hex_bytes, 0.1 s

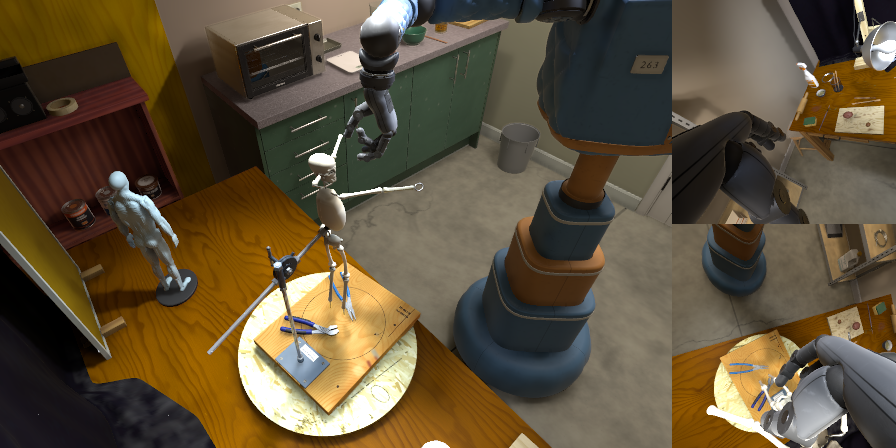R 18 489 751, -64 77 10, 70 63 -34, 14, tips 22 21 124, 26 70 124, 6 34 89, -15 70 121. L 698 379 595, 0 100 0, 8 0 100, 96, tips 17 13 122, 29 -106 123, 6 -107 125, -18 -107 121. Camera 1812, -4 70 72, 100 6 0

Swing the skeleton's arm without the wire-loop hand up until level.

8638317B783E78D858D79800800800800800800800800800800800800801800800800800800000800800800800800800800800800800800800
